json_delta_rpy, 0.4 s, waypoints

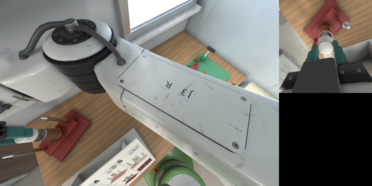R 593 566 230, -1 0 -100, 11 -99 0, 42. Base. Head -17 69. Camera 496 179 570, 35 -11 -93, -30 -96 0

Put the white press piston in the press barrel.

{"arm": {"position": {"x": 0.2, "y": -1.2, "z": -12.5}, "rotation": {"roll": 0.0, "pitch": -0.1, "yaw": 0.0}, "grip": 0.34}, "base": {"forward": 0.2, "left": 0.0, "turn_left": 0.0}, "head": {"pan": 0.0, "tilt": -0.1}}
